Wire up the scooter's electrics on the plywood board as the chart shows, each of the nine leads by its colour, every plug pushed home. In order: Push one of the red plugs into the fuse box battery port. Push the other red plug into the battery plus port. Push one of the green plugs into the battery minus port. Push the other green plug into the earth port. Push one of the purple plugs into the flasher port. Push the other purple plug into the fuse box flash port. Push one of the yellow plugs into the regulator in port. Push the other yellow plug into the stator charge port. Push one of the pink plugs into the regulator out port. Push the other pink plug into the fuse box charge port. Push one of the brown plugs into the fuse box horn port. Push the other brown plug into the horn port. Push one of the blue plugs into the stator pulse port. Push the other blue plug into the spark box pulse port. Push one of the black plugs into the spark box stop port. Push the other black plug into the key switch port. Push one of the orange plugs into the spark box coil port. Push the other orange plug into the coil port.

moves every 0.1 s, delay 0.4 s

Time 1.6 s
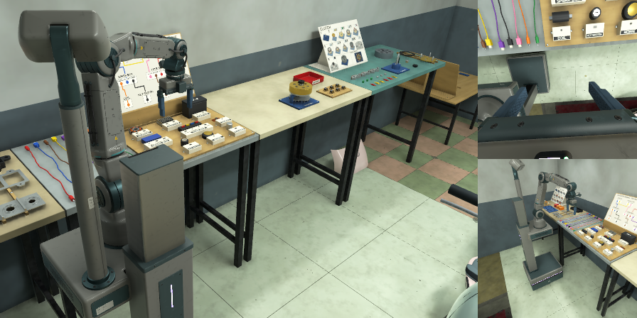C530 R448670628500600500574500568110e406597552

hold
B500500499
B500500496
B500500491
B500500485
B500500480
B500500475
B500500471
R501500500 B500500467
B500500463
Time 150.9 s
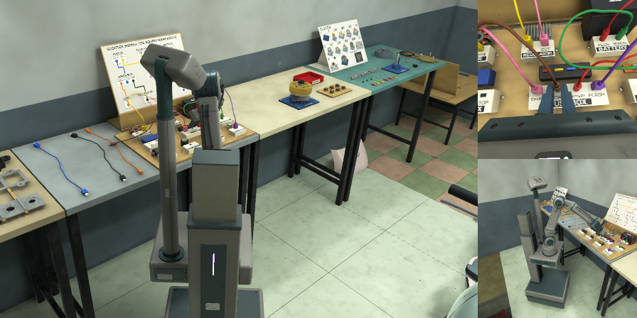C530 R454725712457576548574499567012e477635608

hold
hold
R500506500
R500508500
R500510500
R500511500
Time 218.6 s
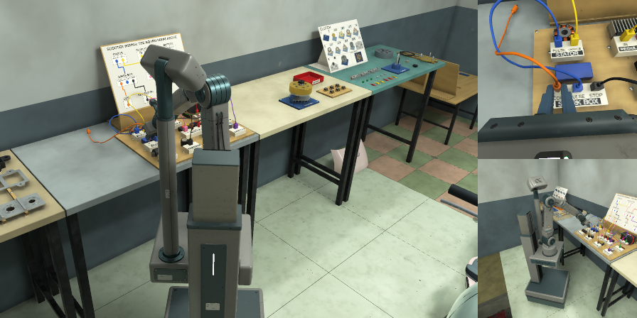C530 R412723674457576548574500567012e483631586

R500505500
R500505500
R500505500
R500505500
R500505500
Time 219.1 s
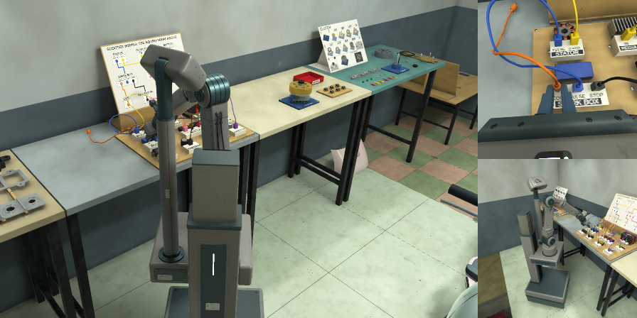C530 R412724674457577548574499567012e482631587

R500505500
hold
hold
hold
R500506500
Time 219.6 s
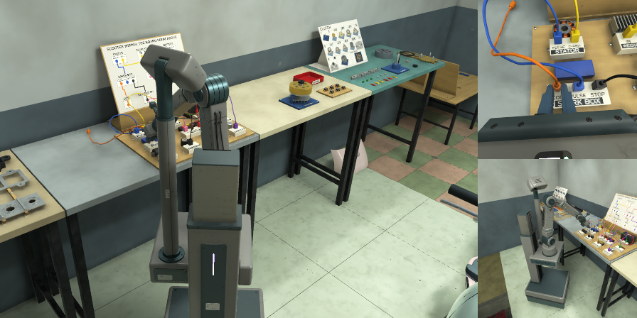C530 R412725674457576548574499567012e482631587

R500509500
R500511500
R500512500
hold
R500508500
R500506500
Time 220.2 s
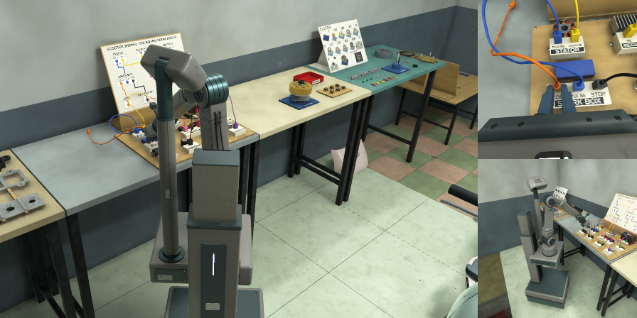C530 R412726674456576549574499567012e481631588

R500503500
R500500500
R500499500
R500498500
hold
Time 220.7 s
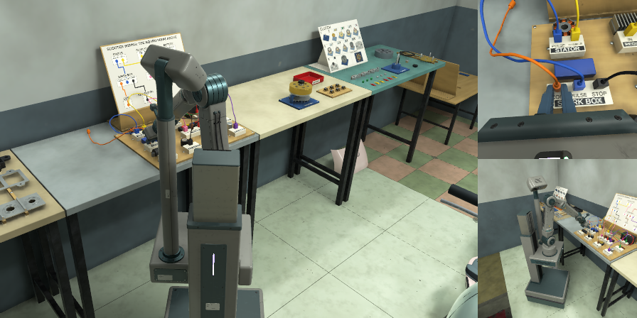C530 R412727674456576549574499567012e481631588

hold
R500498500500500500514
hold
hold
hold
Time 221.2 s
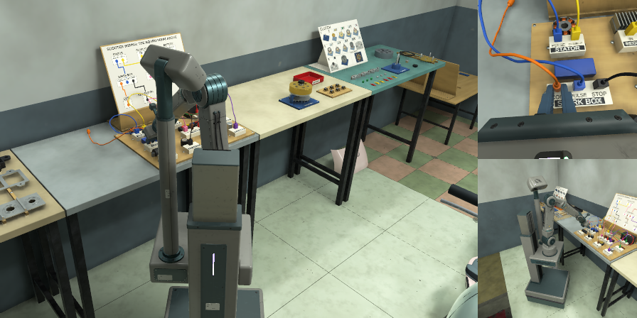C530 R412727674457577548574499567012e481631588

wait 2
R504493495
R507484491500499499500
R511465486501495496500
R512449486501491490500e536499478
R509437489503483482500
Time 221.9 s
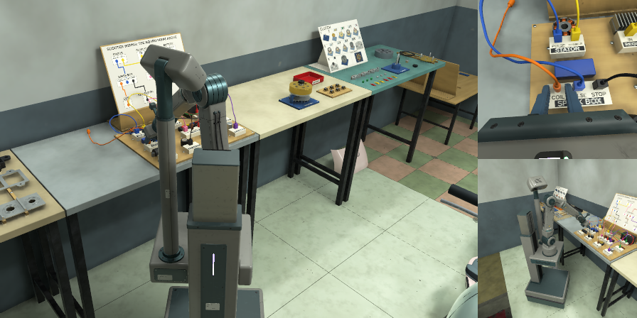C530 R412727674458577548574499567026e482631587

R502437496504477476500
R486449503508474476500
R472464508514473479500
R460483511522473484500
R455498514528474487500
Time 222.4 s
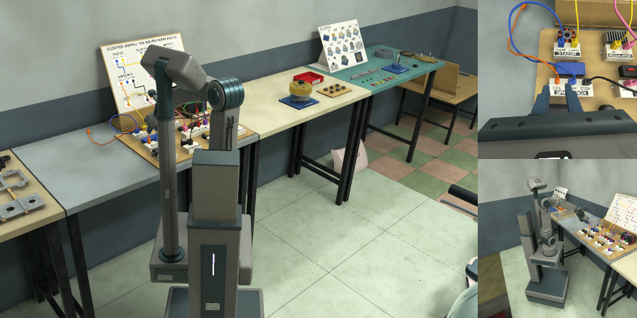C530 R417704668463582544560485579026e495631579

R452509513528473485500
R451514513524473480500
R451517513521473475500
R453519514519474472500
R454520514517474470500
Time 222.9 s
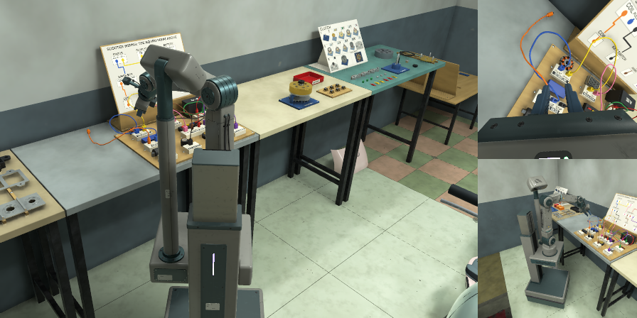C530 R401692672466575556511444582026e484631583

R455520516516474469500
R456520518514474469500
R458521520513474469500e453521520
R458522523512474468500e454525523
R457523526512473468500
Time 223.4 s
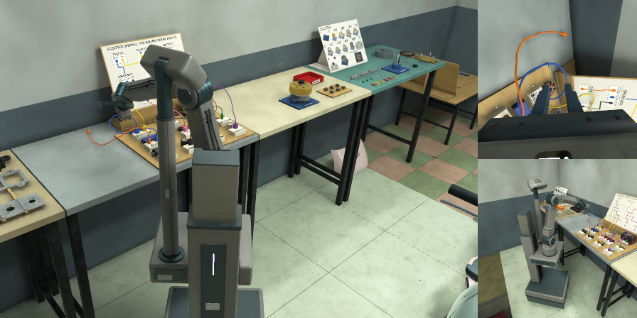C530 R377701679470568566448430549026e461636593

R457525532512473470500
R458527536511473472500
R463525536510477477500
R470522532509483484500
R480514523506489491500
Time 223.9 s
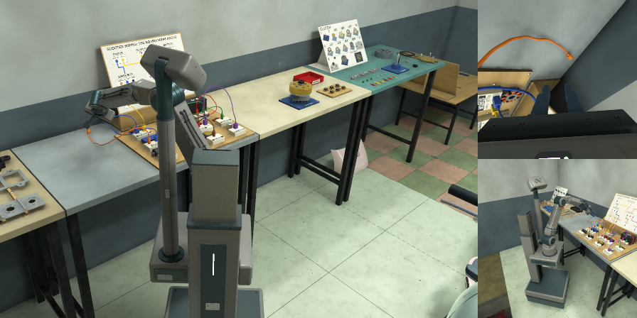C530 R355712689476568570406466500026e438649605

R488508514504493495500
R495502508
hold
hold
hold
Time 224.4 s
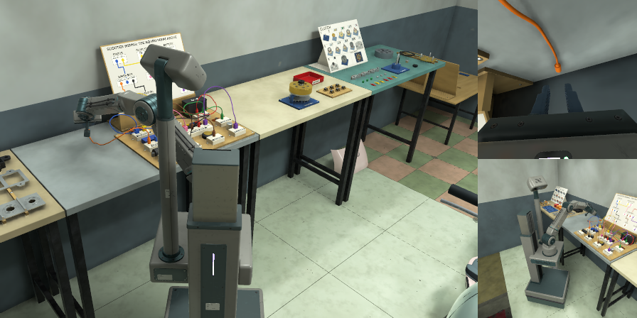C530 R339723704474565572406499467026e427665618

hold
R499506502
R499512504499500500500
R498519506
R498520506498500500500
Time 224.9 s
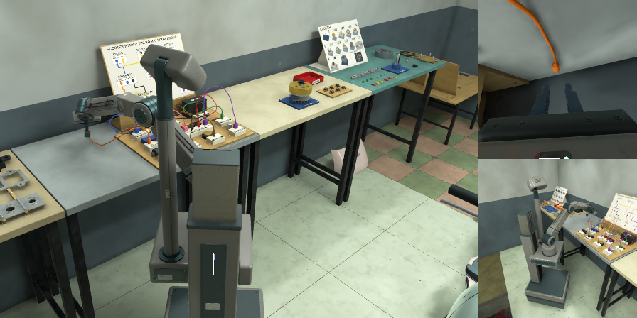C530 R338724705474564572406500466026e426666618

R498518505
R499514505
R499509503
R500506502
R500503501
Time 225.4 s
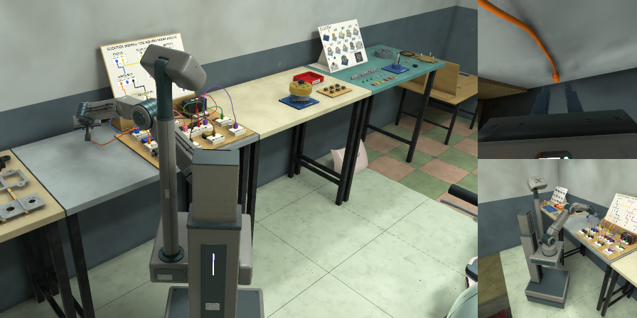C530 R337732708474566571406500466026e424670621

hold
hold
R500500500500500500474
hold
hold
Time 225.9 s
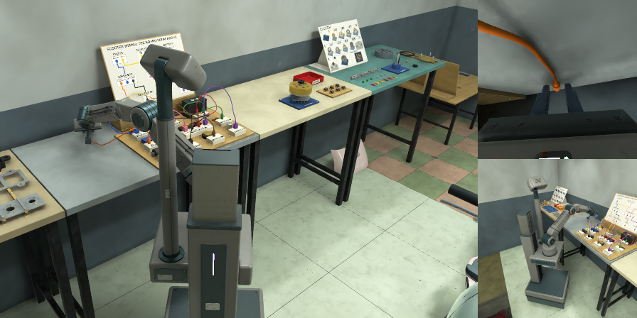C530 R336735709474566571406499465026e423672622

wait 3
R503492498499502501500
R507482495498504503500
R514465492495508507500
R521452488492513512500
R528443484490517518500
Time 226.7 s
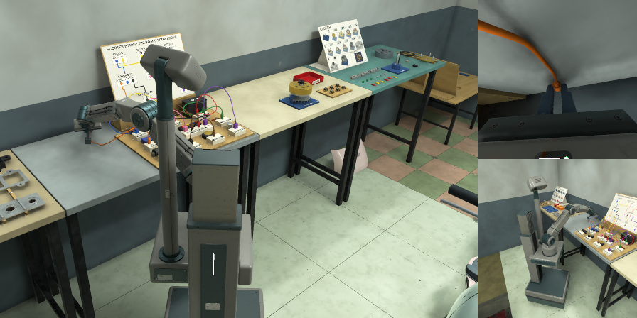C530 R337734709474566571406499466012e423671621

R534442480489520524500
R541449476488521528500
R547457472487522531500
R552468469485522531500
R555478467482522531500
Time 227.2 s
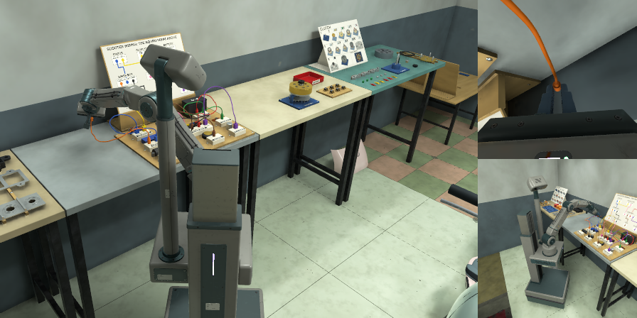C530 R348711702473569567404472491012e436655615

R556488467480521530500
R555495468479520527500
R551499470476519520500
R547501473472519513500
R543501474468519507500
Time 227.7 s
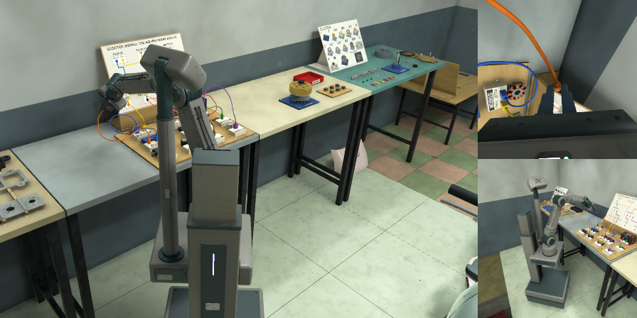C530 R374696687461570560437432537012e465636599

R542501474465519502500
R543501474464521499500
R545501473465523498500
R551503470468526502500
R555506467474528507500
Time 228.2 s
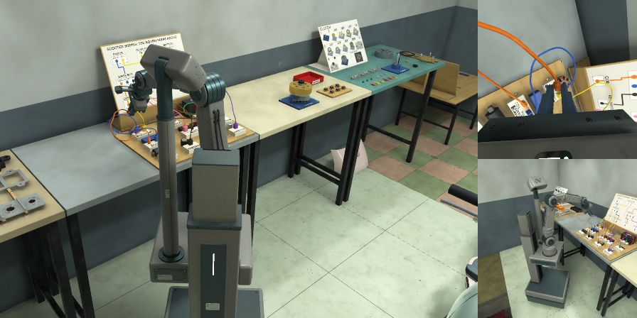C530 R398695674462586535471453584012e480631589

R556514466485527514500
R550524468496524520500e542502444
R536537477504520523500
R520546487507515521500
R507546497506510513500
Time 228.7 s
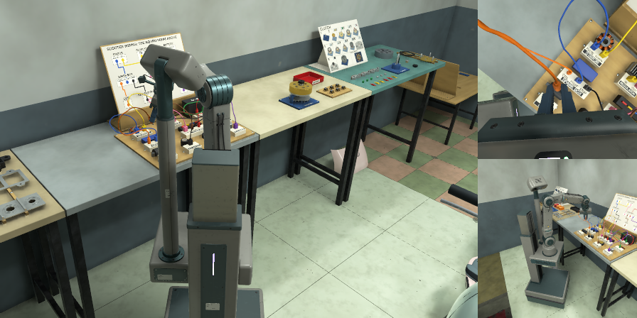C530 R424698659463593507515498599012e489630579

R500538500503505506500
R497526501501502502500
R497517501
hold
R500502500
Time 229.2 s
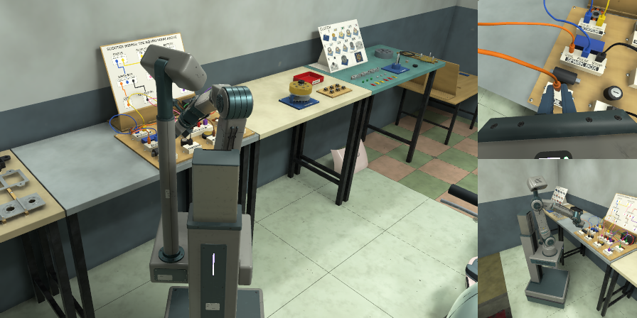C530 R434718653441577524538500592012e501632568

R500500500
hold
hold
hold
hold
